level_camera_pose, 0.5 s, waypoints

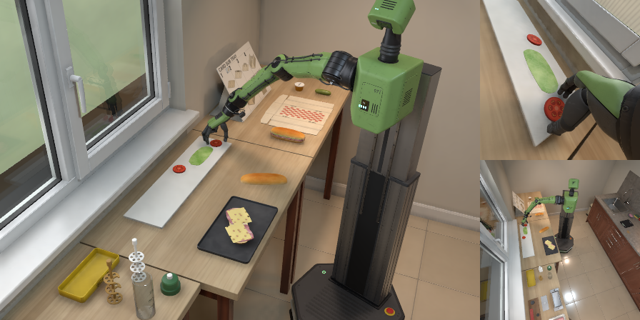R -82 1249 2068, -1 100 -1, -97 -1 -25, 69, tips 15 5 125, 24 89 126, 6 89 125, -10 40 66. Base. Camera 1281, 1 55 84, 100 -2 0
R480812767499600499403499475069t500500500i500500500m500500500r500500500 B500500500

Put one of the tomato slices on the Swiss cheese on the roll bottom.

R479814767499600499401499484068t500502500i500499500m500498500
